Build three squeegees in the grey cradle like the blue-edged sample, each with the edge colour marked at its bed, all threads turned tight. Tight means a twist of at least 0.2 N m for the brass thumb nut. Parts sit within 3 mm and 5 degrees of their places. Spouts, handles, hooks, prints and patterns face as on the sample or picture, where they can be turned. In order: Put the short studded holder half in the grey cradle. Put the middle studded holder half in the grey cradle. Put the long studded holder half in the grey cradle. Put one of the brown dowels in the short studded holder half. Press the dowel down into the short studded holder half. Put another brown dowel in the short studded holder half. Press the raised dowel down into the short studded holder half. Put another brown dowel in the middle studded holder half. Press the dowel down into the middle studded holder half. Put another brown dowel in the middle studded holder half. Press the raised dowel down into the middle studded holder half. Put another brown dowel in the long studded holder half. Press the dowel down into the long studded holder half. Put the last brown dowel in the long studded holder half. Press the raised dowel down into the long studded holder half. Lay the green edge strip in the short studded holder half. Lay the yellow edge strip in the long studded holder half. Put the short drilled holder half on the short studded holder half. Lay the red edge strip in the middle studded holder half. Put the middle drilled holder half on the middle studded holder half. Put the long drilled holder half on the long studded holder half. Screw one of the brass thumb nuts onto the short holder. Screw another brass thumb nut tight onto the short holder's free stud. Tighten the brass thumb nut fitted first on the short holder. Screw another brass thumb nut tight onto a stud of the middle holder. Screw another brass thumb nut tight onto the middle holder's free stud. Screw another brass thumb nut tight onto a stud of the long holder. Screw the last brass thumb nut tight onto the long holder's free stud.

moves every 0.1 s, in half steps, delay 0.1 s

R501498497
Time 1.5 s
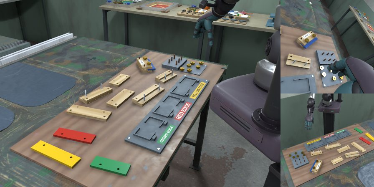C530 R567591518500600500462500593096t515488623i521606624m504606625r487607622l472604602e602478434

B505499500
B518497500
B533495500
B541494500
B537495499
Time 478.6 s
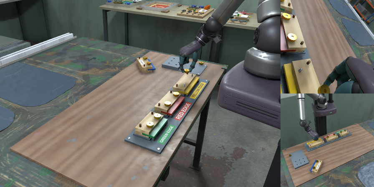C530 R554630524499600501405499469010t515529624i515563625m507545563r489543556l478542551e609506494

R494500470499354498500
R492500471499354498500e412534528
R489500470501356497500
R488498470501356497500
R487498469501356497500
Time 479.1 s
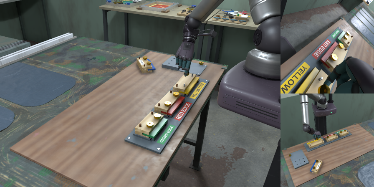C530 R552630517499600500474500403010t515529624i515563625m507545563r489543556l478542551e594512500

R487498469499358498500
R486500467499364498500e444510500
R484502468500384500500e471512503
R484502468500414500500e484510504
R488502472502448499500
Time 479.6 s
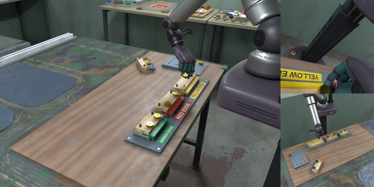C530 R550630511500600500561500421010t515529624i515563625m507545563r489543556l478542551e581514500

R492500482502474499500
R496500491
R498500496500496500500
hold
hold
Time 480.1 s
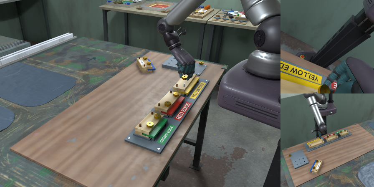C530 R549631508500600500573500432010t515529624i515563625m507545563r489543556l478542551e580514500

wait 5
R504512498
R505526496
R505530496
R503524497
hold
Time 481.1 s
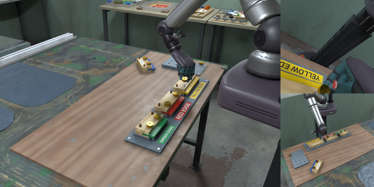C530 R549634508500600500573500432010t515529624i515563625m507545563r489543556l478542551e579516501

R502506499
hold
hold
hold
R502500499
R502504499
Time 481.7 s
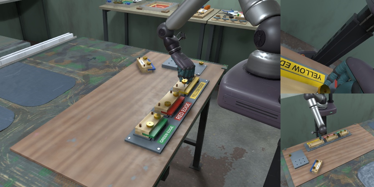C530 R549636508500600500573500432010t515529624i515563625m507545563r489543556l478542551e578517501

R502510499
R501512497
R501514497
R501514497
hold
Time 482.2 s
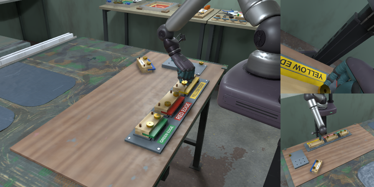C530 R549638508500600500573500432010t515529624i515563625m507545563r489543556l478542551e578518502

R502506499
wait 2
R501502497500508500500
R501502497500546500500t501518495i503484495
R501502497500590500500
R502502499500624500500
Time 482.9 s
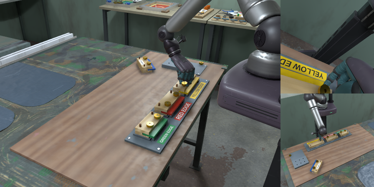C530 R549639508500600500569500428010t515529624i515563625m507545563r489543556l478542551e578519503

R502502499498640501500
R500502500499648503500
R500502500499650503500
R500502500498650501500
R500502500498650501500t504518494
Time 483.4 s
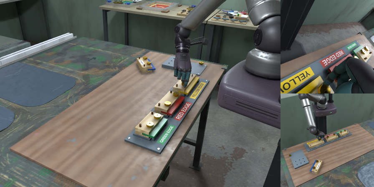C530 R549639508500600501486501401010t514529624i516563625m507545563r489543556l478542551e595519504

R500502500498652501500
R500502500500652500500
R502502499500652500500
R502502499500650500500
R501502497500648500500
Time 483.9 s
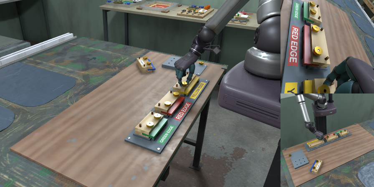C530 R549639508500600500408500461010t516528624i516562625m507545563r489543556l478542551e614514499

R505502496500646500500
R507502495500644500500e617604494
R505502496500644500500
R504500498501646502500
R502500499501648502500e478628557
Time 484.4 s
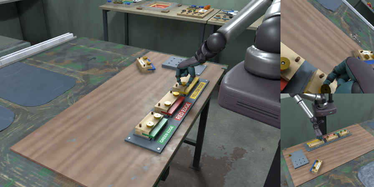C530 R549639508501600500417501556009t515530623i516563625m507545563r489543556l478542551e637526496

R501500497501648502500
R501502497502650499500e401622574
R501502497501650497500
R501502497500650496500e376586556
R502502495500648496500e362528543
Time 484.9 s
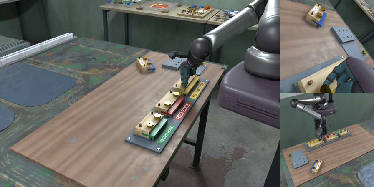C530 R549639508498600499504501600010t515529623i516563625m507545563r489543556l478542551e626550508

R500502496500648496500e361470530
R501502497500650496500e372438517
R501500497501652497500e394438505
R499500498501652497500t504518495
R499500498500652500500
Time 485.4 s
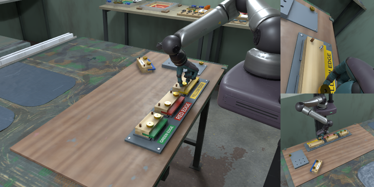C530 R549639508499600500587501549010t515529623i516563625m507545563r489543556l478542551e601547513

R499502498500650500500
R502502499498650501500
R500502500498650501500
R502502499498650501500e571536494
R502502499498650501500
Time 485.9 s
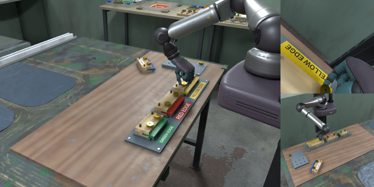C530 R549639508499600501587501451010t516529624i516563625m507545563r489543556l478542551e602550513

R503502501498648501500e603532481
R503502501497614499500
R503502501497570499500
hold
hold
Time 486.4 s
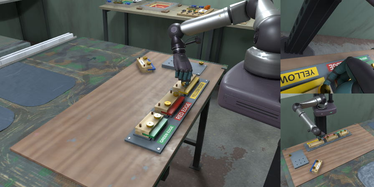C530 R549639508500600500519500402010t516529624i516563625m507545563r489543556l478542551e618555511

hold
hold
R501498497500500500500
hold
hold
hold
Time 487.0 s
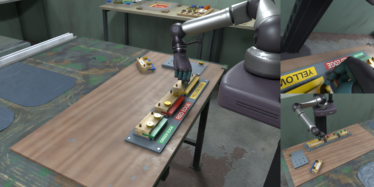C530 R549639508500600500515500401010t517529624i516563625m507545563r489543556l478542551e619555511

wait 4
Rt501514496i501487496
R502502499500496500500t500505499i500495499
R502502499500492500500t500499500i500501500
R502498499502480499500t500497500i501503500
R501490497503442501500t500495500i501504500
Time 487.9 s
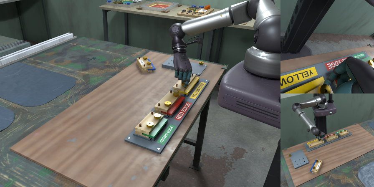C530 R549639508500600499517499401012t516528624i515565626m507545563r489543556l478542551e618555511

R501482497503400501500
R499480498500368500500t500498500i500503500m500499502r500499502l500500502e417472515
R499482498499352498500i499502500m500499506r500498504e409448510
R499488498499348498500t499499500r501496505l501498505e410436503
R499492498501346497500i499501500m500500506r500498506l501499503e423434498
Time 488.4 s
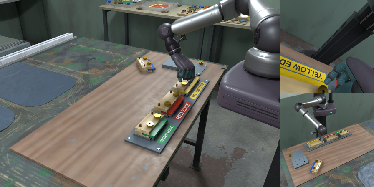C530 R549637508499600500579501439017t516524624i516569625m507544566r490542558l478541553e607551513

R501494497501346497500m500500506r500500504l501497504e445442493
R501496497502346499500m500500502r500501503l501499503
R499496498500346500500m500500502r500500502
R499498498500346500500m500500502r500500502l500500502e511444485
R501498497501346497500r500500502
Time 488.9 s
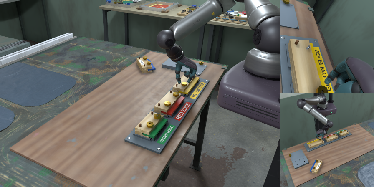C530 R549636508499600500592501540018t515523624i515570625m507543572r490540564l479539558e597538511

R501498497502346499500l500500501e548440475
R501496497502346499500
R500496496502346499500e590436460
R500496496502346499500
R502498495500346500500e612440440
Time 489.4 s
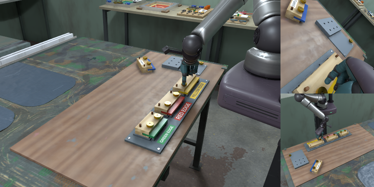C530 R549636508500600500510500600018t515523624i515570625m507543574r490540566l479539559e606525506

R502498495500346500500
R503498497501346502500
R505498496501344502500
R508498499501344502500
R508498499500346500500
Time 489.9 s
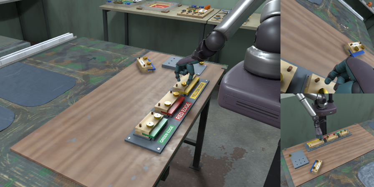C530 R548636508500600500417500556018t515523624i515570625m507543574r490540566l479539559e624514495

R509498501500346500500e517528510
R508498503500346500500
R506498504500346500500
R503498503498346501500
R502498504497348499500
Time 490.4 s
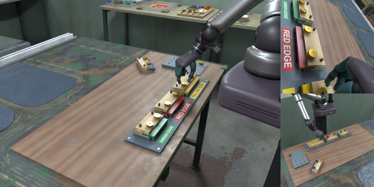C530 R549636507500600501411500454018t515523624i515570625m507543574r490540566l479539559e627518497

R502502504499348498500
R500506504499348498500
R499512503499346498500
R496518502499354498500
R496514502499394498500
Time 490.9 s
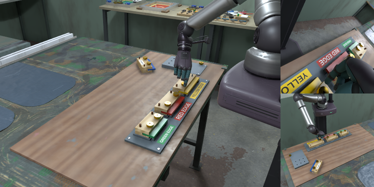C530 R550637508499600501497501400018t515523624i515570625m507543574r490540566l479539559e610528507

R496508502499440498500
hold
hold
hold
hold
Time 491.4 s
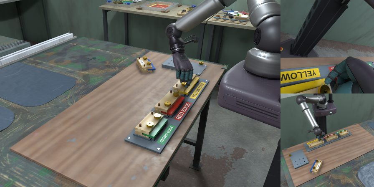C530 R549639508500600500533500406018t515523624i515570625m507543574r490540566l479539559e599531509

Rt500504501i500495500
hold
Rt500504500i500494500
Rt499505500i500494500
Rt499505500i500494500
Rt500502500i500500499
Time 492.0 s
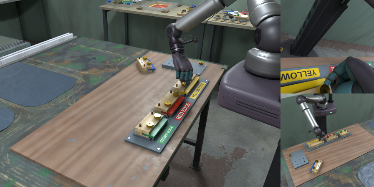C530 R549639508500600500533500406011t515528625i515565626m507543574r490540566l479539559e599531509

Rt501506498i502492497r500500499
Rt501513496i502485495m500500497r500500497l501500498
Rt501518494i503479493
Rm500500497r500500497l501500497
R501498497500524500500m500500497r500500497
R501498497500568500500i503481494m500500497l501500497
R501498497501610502500t502518494m500500497r500500497
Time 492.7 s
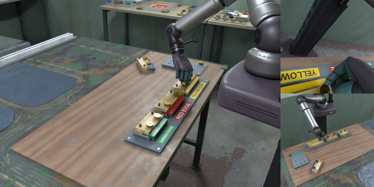C530 R549639508500600500531500405009t515529624i515563625m507544570r490540562l479539556e600531509

R502498499501634502500
R500498500499644503500i503482494m500500497r500501497l500500498
R500498500498648501500
R500498500498650501500
R501498497500650500500m500500497r500501498l500501499
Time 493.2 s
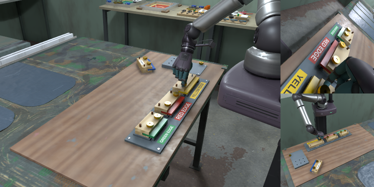C530 R549639508500600500449500414009t514529624i515562625m507544566r490541558l479539553e617527505

R501498497501650502500
R501498497501650502500
R501498497501650502500i503483494m499501499r499501499l500501499
R501500497500648500500
R501500497500648500500
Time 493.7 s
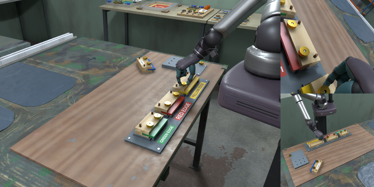C530 R549639508500600500400500500009t514528624i515562625m507544563r490542557l479540552e629519496

R501500497500648500500e463514524
R503498497502648499500t505519494i502484494r500501499l500501499e446534542
R502500495501648497500
R504500494501648497500e407562563
R501500493501648497500
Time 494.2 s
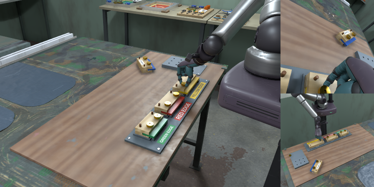C530 R549639508498600499449500586010t514528624i515561625m506545562r490543556l478542551e622521500

R501500493501648497500e397576554
R500500494498648496500
R500500494498648496500e420578536
R498498494499648498500
R498500494499648498500e455574521
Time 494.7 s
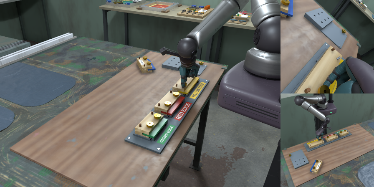C530 R549639508499600500547500588010t515528624i515561625m506545562r490543555l478542550e604535510

R498500494499648498500e460546513
R496500495497648499500
R496498495498648501500
R497498497498648501500
R497500497498648501500
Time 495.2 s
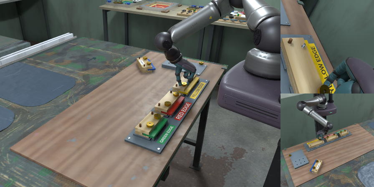C530 R549639508500600500600500506010t516529624i515562625m506545562r490543555l478542550e597545513

R497500499498648501500
R499500498500648500500e576532494
R499498498500648500500
R500500500500648500500
R500498500498624501500
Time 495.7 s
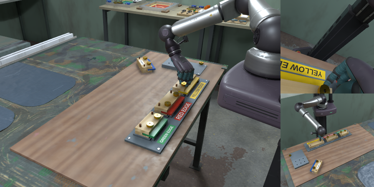C530 R549639508500600501556500417009t516529624i515562625m506545562r490543555l478542550e608551513

R500498500498582501500
hold
hold
hold
hold
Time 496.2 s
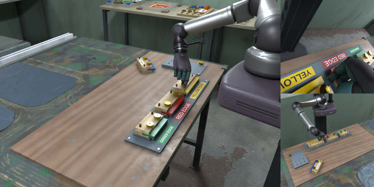C530 R549639508500600499504499400009t516529624i515562625m506545562r490543555l478542550e620552510

R501498497503498501500t501514496i502487496
R501498497502494499500t501505499i501495499
R501498497500490500500t500499500i500501500
R501496497500478500500t500497500i500503500
R501488497500440500500t500495500i500505500e457496511
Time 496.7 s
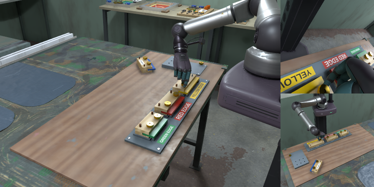C530 R549639508500600500507500400012t517528624i515564626m506545562r490543555l478542550e620552510

R501482497502396499500t499494500i500507500m500499505r500498504l500499503e429488517
R499480498502364499500t499497500i500505500m500499506
R499482498500348500500i500502500m500501507r500498507l501498506
R499488498499342498500t499501500m500500506r500500504l501499503
R501492497501340497500m500500505r500500503e429462502
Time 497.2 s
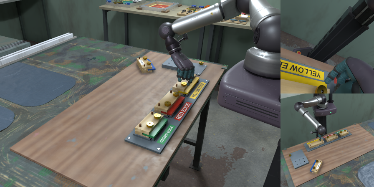C530 R549636508499600500574501433020t516523624i515571626m506544569r490541561l478540555e607549513

R501496497501340497500m500499504r500500502l500500502e449460498
R501496497502342499500m500500502r500500502
R500498500502342499500r500500502
R499498498502342499500r500500502l501500502e505442485
R501498497501340497500
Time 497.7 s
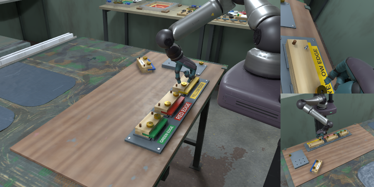C530 R549636508499600500594501535019t515523624i515571626m506544574r490541565l478539558e598540512

R501498497501340497500r500499501e551436476
R501496497502340499500
R500498496500342500500e593432459
R500498496500342500500
R502498495500340500500e614434437
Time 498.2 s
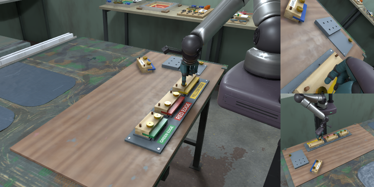C530 R549636508500600500511500599019t515523624i515571626m506544574r490540566l479539559e607527507

R502498495503340501500
R504498494503340501500
R505498496501340502500
R506498498500340500500
R508498499500340500500
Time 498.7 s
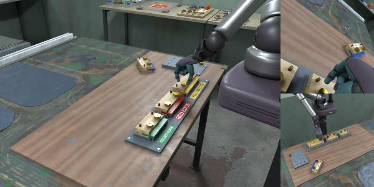C530 R548636508500600500416500554019t515523624i515571626m506544574r490540566l479539559e625515496

R511500500500342500500e507524512
R510500502500342500500
R506498504498342501500
R502498504498342501500
R502498504497342499500
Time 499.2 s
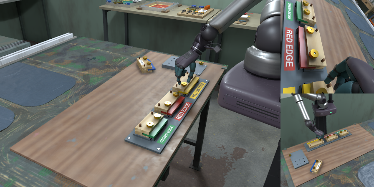C530 R549636507500600501414500449019t515523624i515571626m506544574r490540566l479539559e626518498

R502498504499342498500
R500498504499342498500
R499500503499342498500
R498506501499342498500
R496512502499342498500
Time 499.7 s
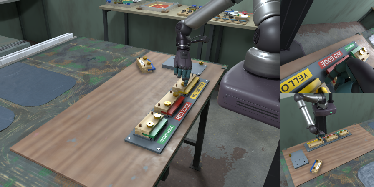C530 R549636507499600501506501400019t515523624i515571626m506544574r490540566l479539559e608527507

R496518502499350498500
R496516500499390498500
R496510500499436498500
hold
hold
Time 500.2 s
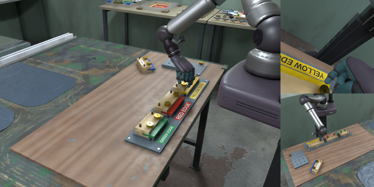C530 R549639508500600500576500435019t515523624i515571626m506544574r490540566l479539559e590529509

hold
hold
Rt500504500i500494500
hold
Rt500504500i500494500
Rt500504500i500494500
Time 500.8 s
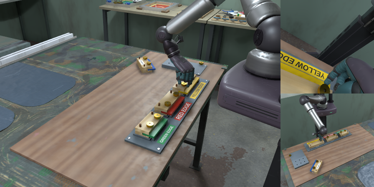C530 R549639508500600499577500436014t515526624i515567626m506544574r490540566l479539559e589529509

Ri500494500
Rt499500500i500497499
Rt500507498i501491497m500500499r500500499l500500499
Rt501514496i502484494m500500497r500500497l500500497
Rt502518494i503481493
Rm500500497r500500497
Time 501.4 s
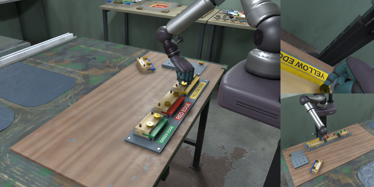C530 R549639508500600499577500436010t515529624i515563626m506544573r490540565l479539558e589529509

R501498497503526501500t501518495i503481494m500500497r500500497l501501498
R501498497503570501500t501517495i503481493m500500497l501501498
R502498499501610502500m500500497r500500497l501501498e571508503
R500498500498636501500m500500497l500500498
R500498500498646501500m500500497r500501497l500500498
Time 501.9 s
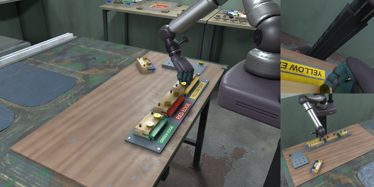C530 R549639508500600501556501417009t514529624i515562625m506544568r490540560l479540555e593530509

R500498500498650501500
R502498499500650500500t503518495i503482494m500500497r500501498l500501498
R502498499500650500500
R501498497501650502500
R501498497499650503500m500501499r499501499
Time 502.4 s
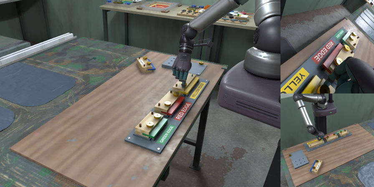C530 R549639508500600500459501409009t514529624i515562625m506544564r490541557l478541552e613527506

R503498497499650503500
R503498497499652503500t504519494r500501499
R503498497500652500500
R501498497500650500500
R501498497500650500500
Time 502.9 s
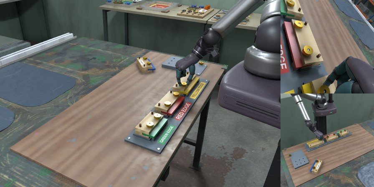C530 R548639508500600499401500490010t513528624i515561625m506545563r490542556l478541551e628519497

R503500497502650499500
R502500495502650499500e463532537
R504500494501650497500
R504500494501650497500t506520494i503485494r499501500e422568563
R503500492501648497500
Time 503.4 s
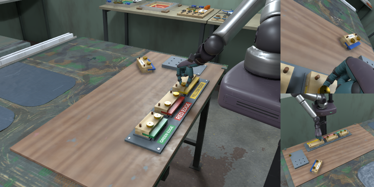C530 R548639508499600499441500581010t513527624i516561625m506545563r490542556l478541551e625521500

R501500493501648497500e399582560
R500498494501648497500
R498498494500650496500e411584542
R498498494498650496500
R497500493498650496500
